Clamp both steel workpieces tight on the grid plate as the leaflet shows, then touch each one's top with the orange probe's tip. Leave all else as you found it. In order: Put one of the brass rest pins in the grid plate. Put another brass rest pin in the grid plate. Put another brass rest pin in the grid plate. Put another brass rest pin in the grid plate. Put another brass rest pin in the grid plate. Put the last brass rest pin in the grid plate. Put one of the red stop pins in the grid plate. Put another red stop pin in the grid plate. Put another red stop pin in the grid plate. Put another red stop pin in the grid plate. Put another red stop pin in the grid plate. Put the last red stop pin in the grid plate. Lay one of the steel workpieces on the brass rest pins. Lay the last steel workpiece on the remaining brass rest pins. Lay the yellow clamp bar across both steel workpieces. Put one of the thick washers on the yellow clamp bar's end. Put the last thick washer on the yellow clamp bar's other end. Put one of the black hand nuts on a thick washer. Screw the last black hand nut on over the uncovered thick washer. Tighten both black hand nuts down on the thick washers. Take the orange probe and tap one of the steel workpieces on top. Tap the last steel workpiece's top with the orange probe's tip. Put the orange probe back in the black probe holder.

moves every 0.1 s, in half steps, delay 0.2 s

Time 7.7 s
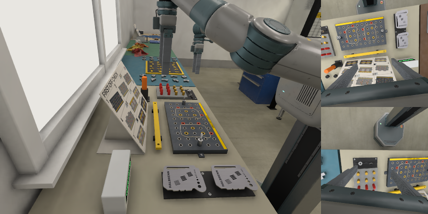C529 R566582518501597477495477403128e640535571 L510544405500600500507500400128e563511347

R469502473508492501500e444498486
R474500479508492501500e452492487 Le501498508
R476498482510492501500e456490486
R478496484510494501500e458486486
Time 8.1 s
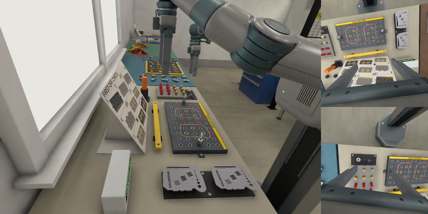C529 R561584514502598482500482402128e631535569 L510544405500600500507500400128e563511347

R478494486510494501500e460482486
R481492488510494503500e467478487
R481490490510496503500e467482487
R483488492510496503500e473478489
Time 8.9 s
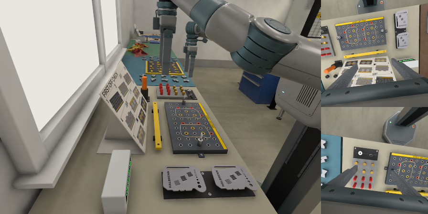C529 R553582511502600494506494400128e619528565 L511544405500600500507500400128e563511347

R492490499
R494490499506498501500
R496492500e494490497
R498494498504500502500
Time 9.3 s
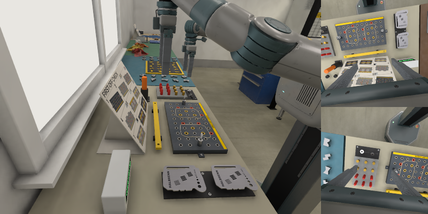C529 R551580511501600498507498400128e617526564 L510544405500600500507500400128e563511347

R500494498
hold
hold
hold
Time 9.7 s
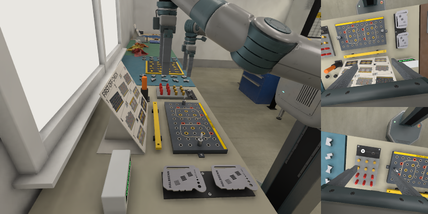C529 R551580511501600500507500400128e616524563 L510544405500600500507500400128e563511347

hold
hold
R504496496
hold
hold
R504496498
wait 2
R502516498500500500460 L508498481
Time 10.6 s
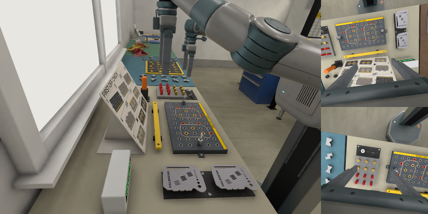C529 R551579510501600500507500400128e616524563 L511544405500600500507500400128e563511347

R502536498500500502460 L514498460e503492455
R504568498500500502460 L523498427e509478415
R504592498500500500460 L532496404e520462387
R506612499500500500460 L538496385e531454372
R504618500500500500476 L542498379e543448371
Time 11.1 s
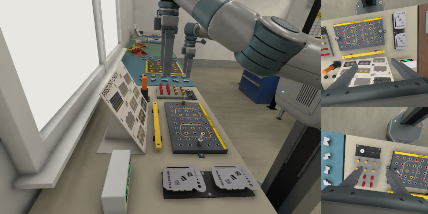C529 R551588510500600500507500400073e617527564 L513544397500600500507500400128e565507334

R504608500500500502500 L541498377e551444376
R502592500 L541498377e558444385
R502570500 L541498375e557464391
R502552498 L541498375e553488396
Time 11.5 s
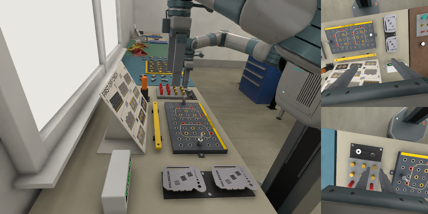C529 R551608511501600500507500400034e617532564 L519544376499600500507500400128e574497310

R502530498 L541498375
L541498377
L541498377
L539498377
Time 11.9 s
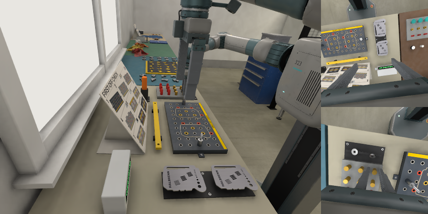C529 R551617511500600500507500400034e616534564 L526544354500600500507500400128e584497291

L539498377e562512419
L539498375e571496426
L541498377e573496430
L541498377e570504434
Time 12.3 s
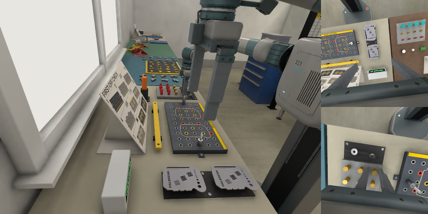C529 R551617511500600500507500400034e616534564 L533544332500600500507500400128e596499275

L541498377
L539500377
L538500381
L535498390
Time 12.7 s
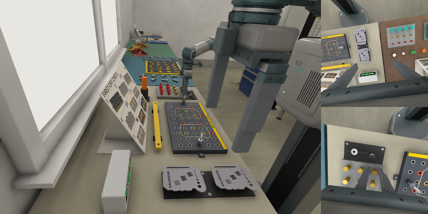C529 R551617510500600500507500400034e616534564 L540543311500600500507500400128e609501263

L529498412e547506469
L522498439e536490482
L513498468e521486494
L507498487
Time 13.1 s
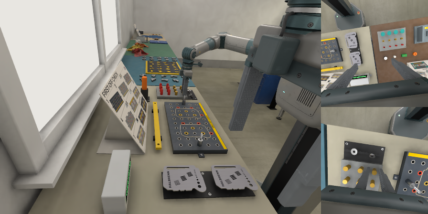C529 R551617510500600500507500400034e616534564 L545544292500600501507501400128e619503256

hold
hold
hold
hold
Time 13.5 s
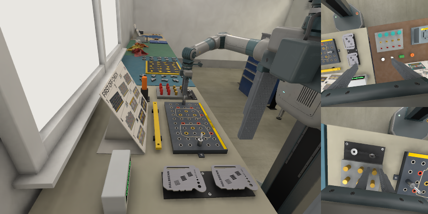C529 R551617510500600500507500400034e616534564 L546544290500600500507500400128e620502256

hold
L504496500
R502498502
hold
L504498500
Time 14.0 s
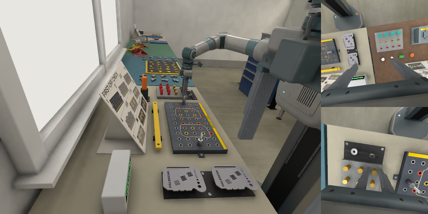C529 R551617510500600500507500400034e616534564 L546543290500600500507500400128e620502256

hold
hold
hold
R502498500500500500465
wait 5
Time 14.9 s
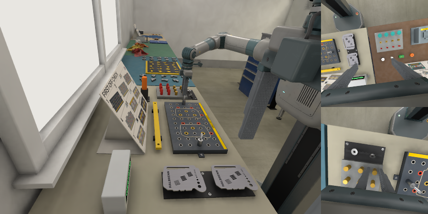C529 R551617511500600500507500400020e616534564 L547543290500600500507500400128e620502256

R502488500
R502470500
R502444498
R502418496
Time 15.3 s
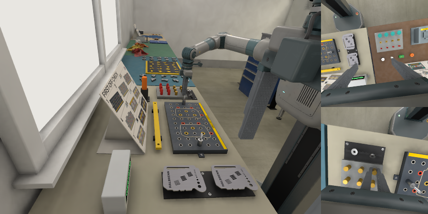C529 R551616511500600500507500400016e616534564 L547543290500600500507500400128e620502256

R500404478
R497400450e464462482
R495420416e438460468
R492448388e415464453
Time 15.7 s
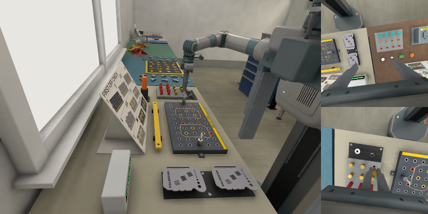C529 R551602509500600499507499400016e615530563 L547543290500600500507500400128e620502256

R493476372e403470442
R490490366
R492496366
R492498366
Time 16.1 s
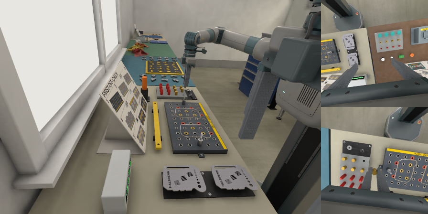C529 R549594489500600500507500400016e600524554 L546543290500600500507500400128e620502256

R492498366
R492498364e403486404
R492498364e409482399
R492498366e414486392
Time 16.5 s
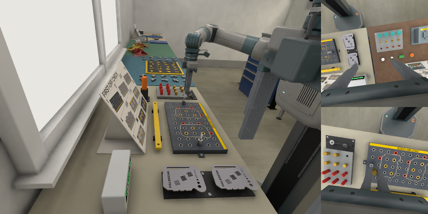C529 R547594465500600500507500400016e582521539 L547543290500600500507500400128e620502256

R492500366e420490386
R492498366e428490385
R492498366
R492498368
